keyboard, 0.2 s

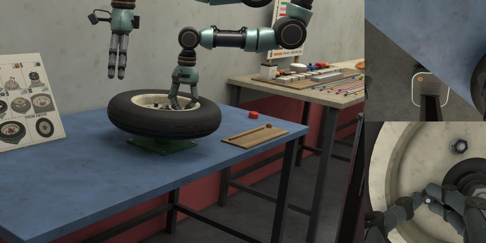R 37 392 1554, 0 100 0, -91 0 41, 4, tips 0 -11 145, 12 9 147, -12 11 146. L -139 213 1211, 0 100 0, -1 0 100, 126, tips 0 75 145, 12 -74 147, -12 -74 147. Base. Camera 528, 2 27 96, 100 -9 0

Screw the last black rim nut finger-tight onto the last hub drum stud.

R> s1 e24 x4 thumb 0 1 0 index 0 -1 -1 middle 0 -1 0
